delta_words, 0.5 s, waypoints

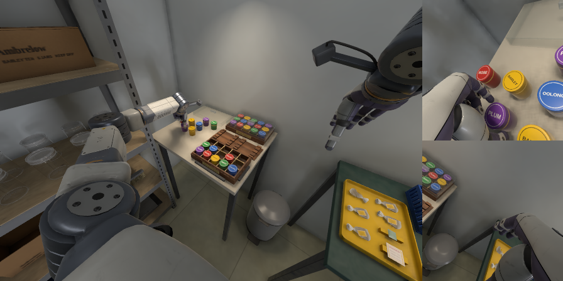R 301 209 275, 0 100 0, 64 0 77, 96, tips 15 -12 123, 21 106 124, 4 106 125, -13 107 122, -28 104 102. L -170 495 743, 0 100 0, 32 0 -95, 33, tips 15 -14 125, 15 -80 125, 6 -43 74, -10 -40 66, -21 -39 59. Base. Camera 544, 0 65 76, 100 0 0

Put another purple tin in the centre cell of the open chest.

R right 0 L right 1 down 1 close 8t500495500i501505500m500500500r500500500l500500500
